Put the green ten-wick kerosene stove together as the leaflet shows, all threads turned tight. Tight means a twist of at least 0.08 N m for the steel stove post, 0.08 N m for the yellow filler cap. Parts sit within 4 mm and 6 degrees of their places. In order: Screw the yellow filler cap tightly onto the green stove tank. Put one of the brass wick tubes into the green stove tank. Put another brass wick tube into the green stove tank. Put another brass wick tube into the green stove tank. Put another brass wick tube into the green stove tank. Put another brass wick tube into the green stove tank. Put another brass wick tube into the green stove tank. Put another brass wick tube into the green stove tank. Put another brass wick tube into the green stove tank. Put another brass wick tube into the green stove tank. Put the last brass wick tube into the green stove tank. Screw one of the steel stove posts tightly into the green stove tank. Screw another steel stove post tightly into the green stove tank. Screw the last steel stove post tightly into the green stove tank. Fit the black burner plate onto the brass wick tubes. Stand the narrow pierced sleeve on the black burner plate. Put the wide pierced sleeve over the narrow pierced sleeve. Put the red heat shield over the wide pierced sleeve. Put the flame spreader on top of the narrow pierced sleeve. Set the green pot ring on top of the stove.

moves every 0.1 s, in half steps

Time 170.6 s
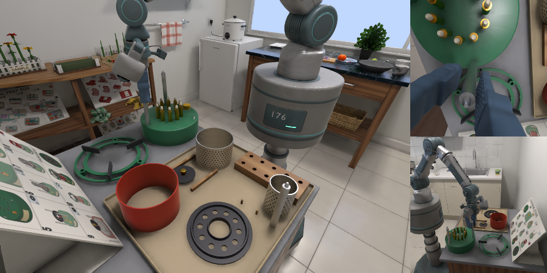C535 R455574405500600501543501410025e524449429

R510496508500380500500
R508496511500378500500
R509498513500378498500
R504498511500378498500
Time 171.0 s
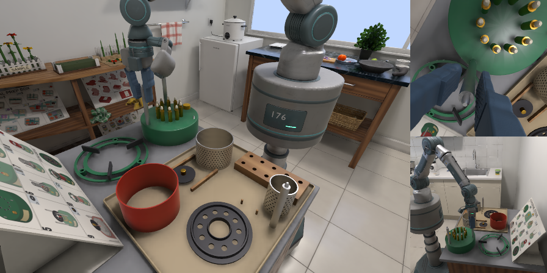C535 R457574407500600500597500475025e525448430

R498498511500378500500
R498496509500404500484
R499496504500450500500
hold
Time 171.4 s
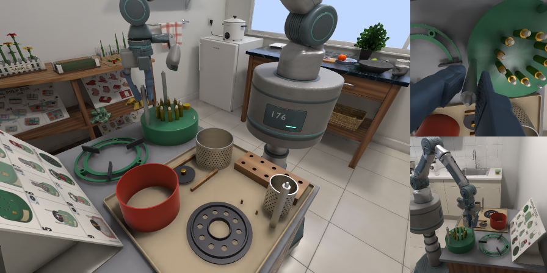C535 R455574408500600500592500539015e525448431

hold
hold
hold
R506498501500526500500
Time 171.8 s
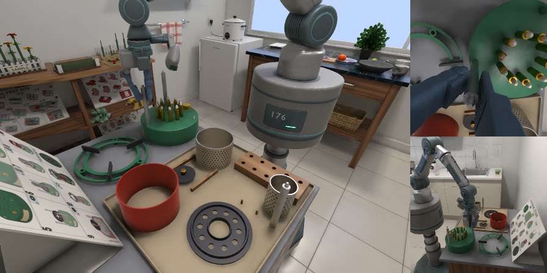C535 R455574408500600500592500538015e525448431

R506498499500570500500
R505498495500604500500
R503498495500616500500
R501498496500618500500
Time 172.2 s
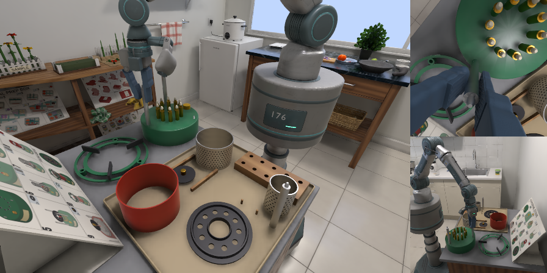C535 R456574407500600500595500468015e525448430

R499498496500618500500
R497498496500618500500
R498498498500618500500
R496498501500618500500
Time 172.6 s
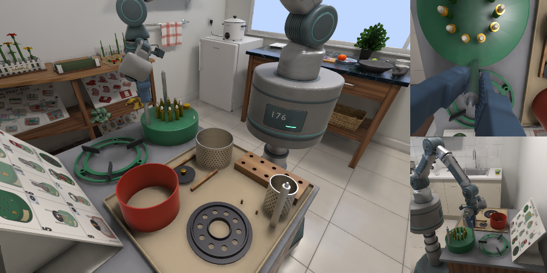C535 R455574406500600500540500408015e524449430

R495498503500618500500
R495498505500618500500
R495498505500618500500
R495498507500618500500
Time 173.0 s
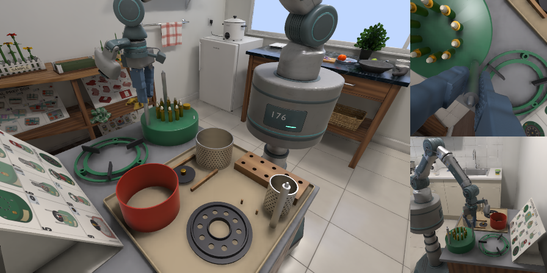C535 R453574406500600500459500409015e523450430

R496498509500618500500
R498498511500616500500
R500498512502616500500
R500498512502618500500
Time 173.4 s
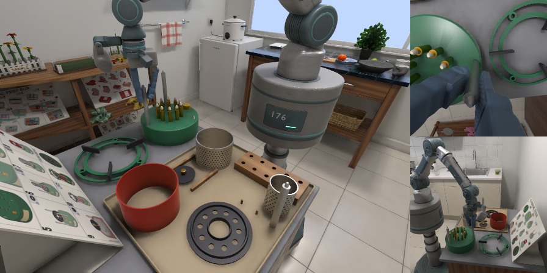C535 R452574407500600499405500469015e523450430

R503498514502618500500
R505498513502616500500
R507498513502616500500
R509498513502618500500
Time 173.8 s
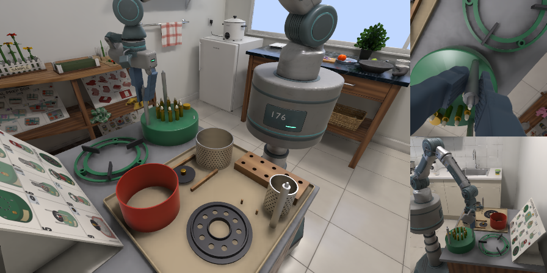C535 R452574408500600499413500550015e523450431

R511498512502618500500
R510498510502592500500
R509498506502548500500
hold
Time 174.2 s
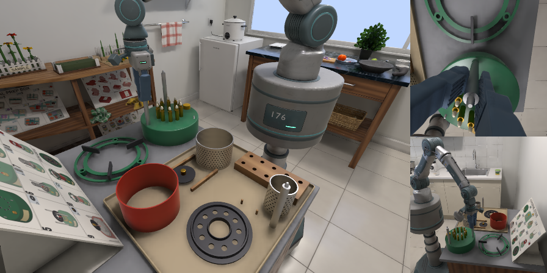C535 R453574409500600499450500587015e523449432

R507498505
hold
R507498505502500500510
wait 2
R505498503
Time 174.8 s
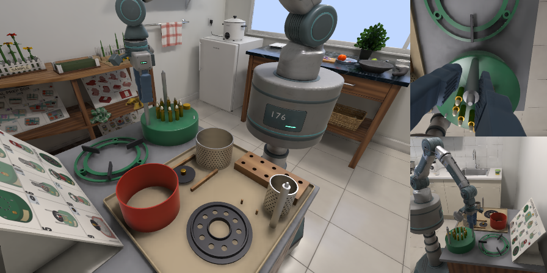C535 R453574409500600500451500587024e523449432

R500498500500500500500
hold
R500498502500488500500
R499496504500464500500
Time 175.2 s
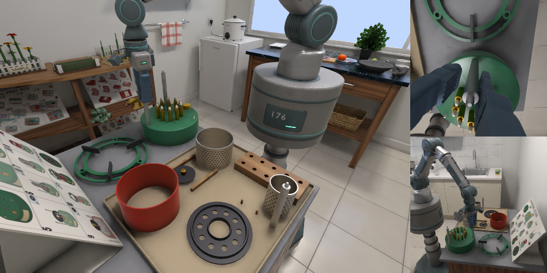C535 R453575409500600500450500587025e523449431

R495496503500434500500
R494496499500404500500
R496496493500386500500
R500496490500380500500
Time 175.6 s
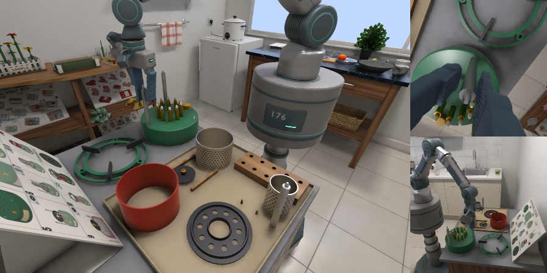C535 R451574409500600500408500539025e522450431

R502498489498378500500
R504498489498378500500
R506496489498378500500
R508496490500378500500
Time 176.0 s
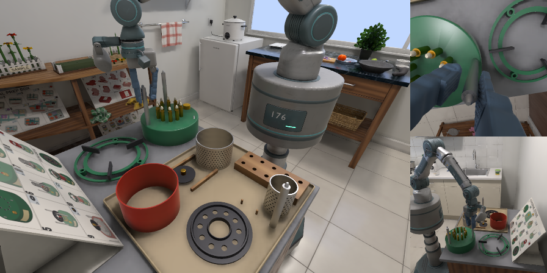C535 R451574407501600500407501465025e522451430

R511496492500378500500
R513496493498378500500
R514496497498378500500
R515498501500378500500
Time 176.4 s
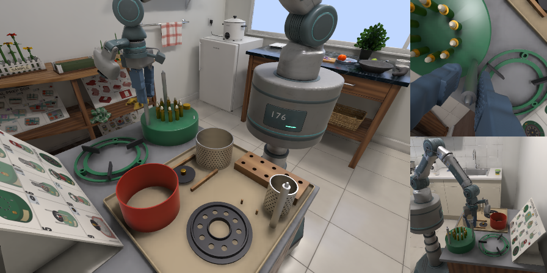C535 R453574405500600500478500402025e523450429

R515498503500378500500
R513498504500378500500
R512496508500378500500
R512496508500378500500
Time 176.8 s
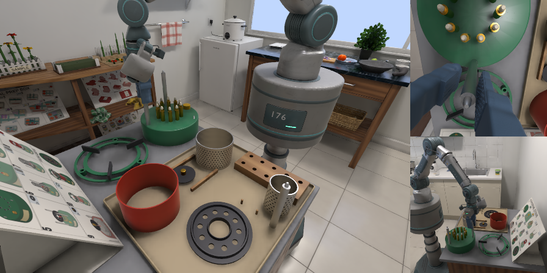C535 R455574405500600500552501415025e525448429

R510496510500378498500
R509498513500378498500
R503498514500378500500
R498498511500378500500
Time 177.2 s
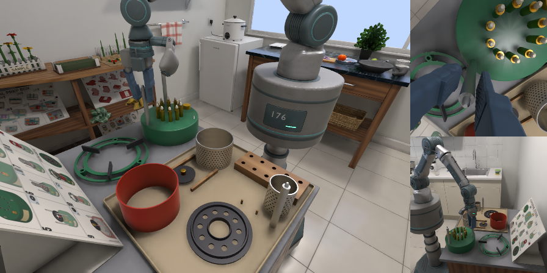C535 R457574408500600500600500497025e525448431

R497496507500404500484
R499498504500452500500
hold
hold
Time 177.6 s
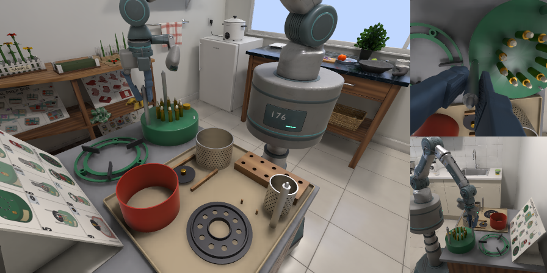C535 R455574408500600500592501539015e525448431

R507496503
hold
R506496501502524500500
R505496497502570500500
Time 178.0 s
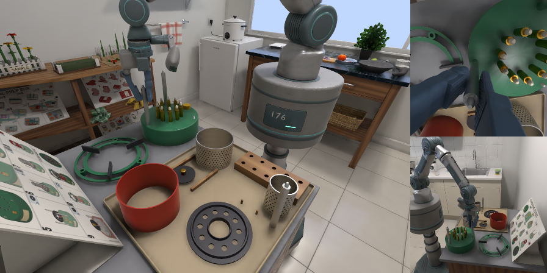C535 R455574408500600500594500534015e525448431

R505498495500604500500
R503498495500616500500
R501498496500616500500
R499498496500616500500
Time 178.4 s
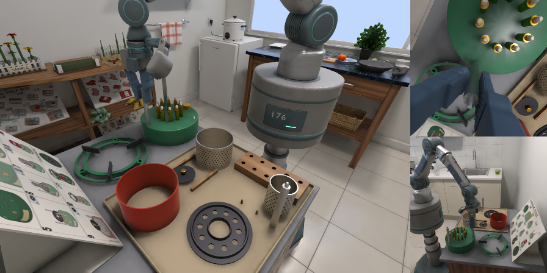C535 R456574407500600500591500458015e524448430

R497498496500616500500
R496498499500616500500
R496498499500618500500
R494498501500618502500
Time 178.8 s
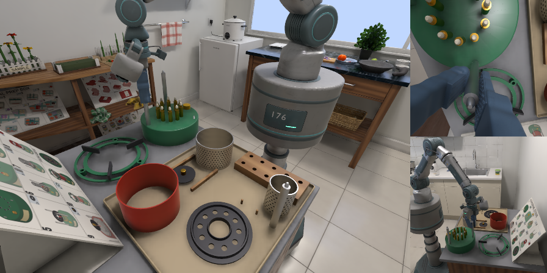C535 R455575406501600500530500405014e524449430

R495498503500616502500
R495498505500616502500
R495498507500616502500
R496498509500616502500
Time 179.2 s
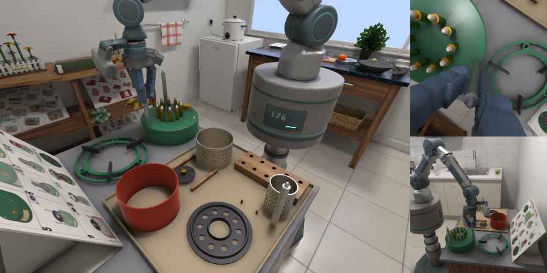C535 R453575406501600500441500420014e523450430

R496498511500616500500
R498498513502616500500
R501498514502616500500
R503498514502616500500
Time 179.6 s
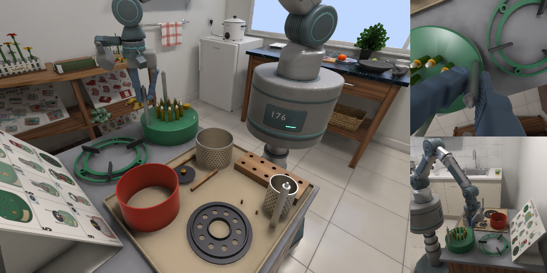C535 R452575407500600499400500490014e522450430

R505498513502616500500
R507498515502616500500
R509498513502616500500
R511498512502616500500
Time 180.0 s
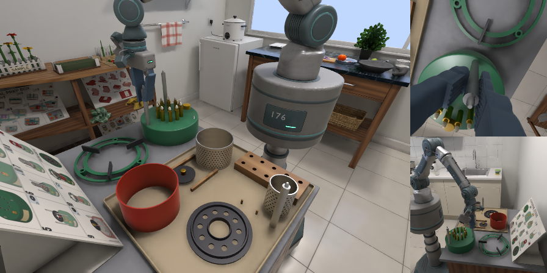C535 R452575408500600499426500567014e523450431

R510498510502592500500
R510498508502548500500
hold
hold
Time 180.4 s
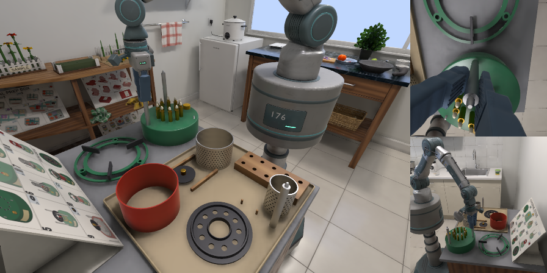C535 R452575409499600499451500587014e523449432

hold
R507498505502498498510
hold
hold
hold
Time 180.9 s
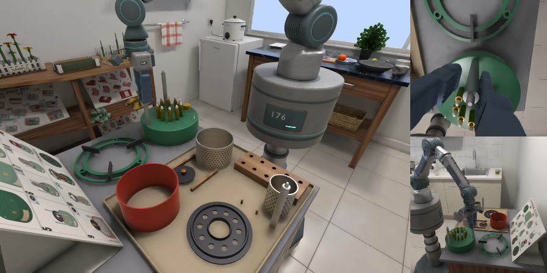C535 R453575409500600500451500587025e523449432

hold
hold
R500498502500488500500
R497496505500466502500
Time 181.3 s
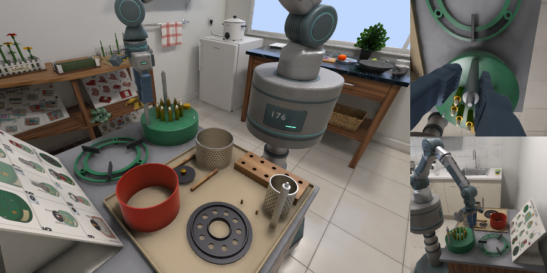C535 R453575409500600500445500584025e523450431

R495496503500434500500
R494496499500404500500
R496498493500386500500
R500496490498378500500
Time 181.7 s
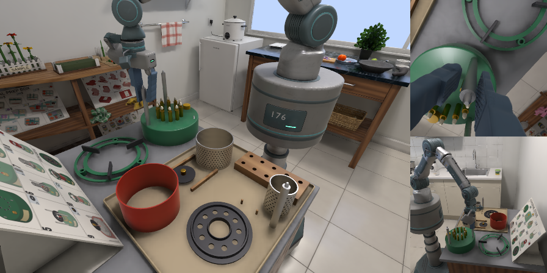C535 R451575409500600500404500529025e522451431

R502496489498378500500
R502496489498378500500
R506498489500378500500
R508496490500378500500
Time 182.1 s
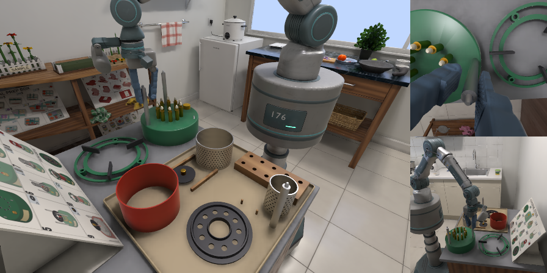C535 R452575406501600500417501445025e522451430

R511496492498378500500
R513496495498378500500
R514498497498378500500
R514498499500378500500
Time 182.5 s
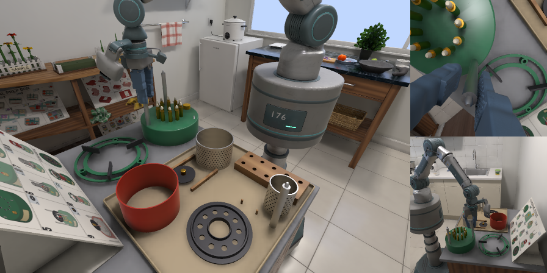C535 R454575405500600500489500401025e523450429

R515496501500378500500
R515496503500378500500
R514496507500378500500
R510498510500378500500
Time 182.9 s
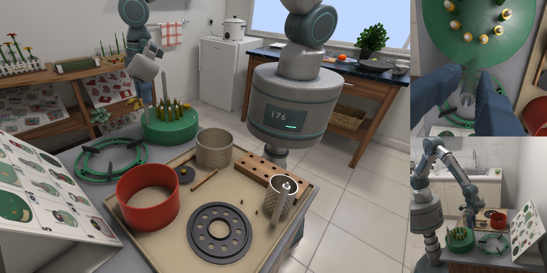C535 R456575406500600500570501428025e525449429

R508498511500378498500
R509498513500378498500
R504496511500378500500
R500496510500378500500
